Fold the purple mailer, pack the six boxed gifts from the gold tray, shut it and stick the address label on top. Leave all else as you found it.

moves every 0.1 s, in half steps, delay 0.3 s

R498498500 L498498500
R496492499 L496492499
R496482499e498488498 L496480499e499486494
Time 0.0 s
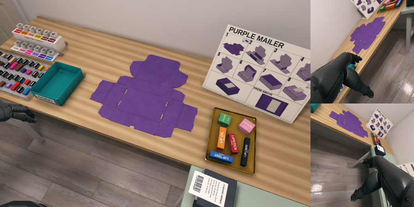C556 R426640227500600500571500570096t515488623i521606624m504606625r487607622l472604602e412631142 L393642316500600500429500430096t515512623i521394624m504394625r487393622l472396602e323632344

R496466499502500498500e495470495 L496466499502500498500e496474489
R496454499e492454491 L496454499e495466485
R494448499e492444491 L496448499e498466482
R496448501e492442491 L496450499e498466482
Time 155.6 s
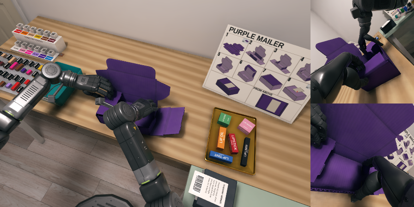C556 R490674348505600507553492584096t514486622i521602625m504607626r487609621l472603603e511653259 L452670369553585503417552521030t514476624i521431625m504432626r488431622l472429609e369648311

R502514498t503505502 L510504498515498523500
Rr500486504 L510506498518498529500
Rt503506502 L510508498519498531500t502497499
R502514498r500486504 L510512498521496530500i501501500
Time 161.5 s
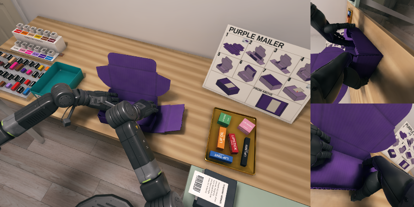C556 R490676348502600503554496584096t515488623i521604625m504607626r487606621l472603603e511653259 L454683370517579559404500528029t515475625i521431625m504432626r488431622l472429609e362652305

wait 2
L495496503502494500500t500499500m500501500r499504500l500504500
L491494506502490500500t501489498i500507499m500504499r499506500l500507500
L493496504500492500500t502477493i500514496m500507497
Lt504466486i500519493m500509496
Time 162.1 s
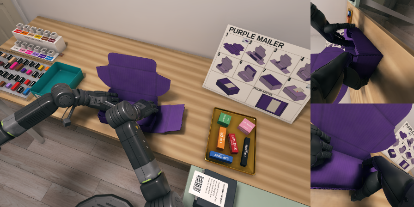C556 R490676348502600503554496584096t515488623i521604625m504607626r487606621l472603603e511653259 L454683370517579559404500528029t515475624i520431626m504432626r488431622l472429609e362652305

Lt504471488i499519493
Lt504476490i499520493m501509497r500502500l500502500
Lt505480492i499520493m501510497r501503500
Lt505480492i499521493m501510497r501504499l500503500
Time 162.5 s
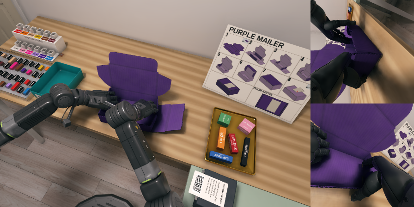C556 R490676348502600503554496584096t515488623i521604625m504607626r487606621l472603603e511653259 L452683371514579560403500523013t514463621i521435625m504436624r487437622l472435609e362652304

Lt505479491m500510497
Lt505477491i499520493r500506498l500503500
hold
Lt506476490i500520492m500510496r500504499l500502500
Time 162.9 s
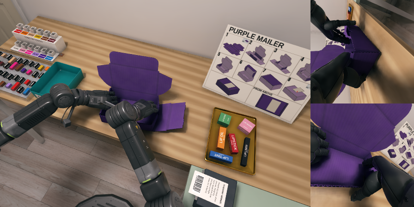C556 R490676348502600503554496584096t515488623i521604625m504607626r487606621l472603603e511653259 L452683371514579560403500523010t514462621i521437625m505438624r488439622l472438609e362652304

hold
hold
Lr501504498
hold
